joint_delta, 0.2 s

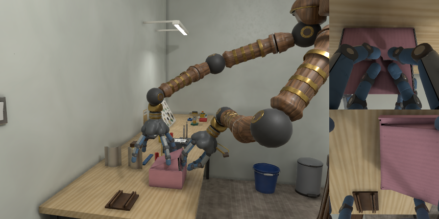R joints 12 73 -106 61 82 -68 -82, 771 -5 121, 0 1 -100, -71 70 1, 195, tips 0 -113 177, 114 -1 176, -1 112 177, -113 0 177. L joints 40 43 -111 108 5 -82 35, 614 5 95, 57 0 -82, -58 70 -40, 26, tips 0 23 179, 23 0 179, 0 -23 179, -23 1 179. Torso joints 524. Base. Camera 475 1147 514, 21 -97 -14, -98 -21 0

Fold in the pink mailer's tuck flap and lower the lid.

R497499488500502509505495t500501500i483516505m517484505 L503499496501497500502501t500501500i500500500m498498501r498499502 B500500500
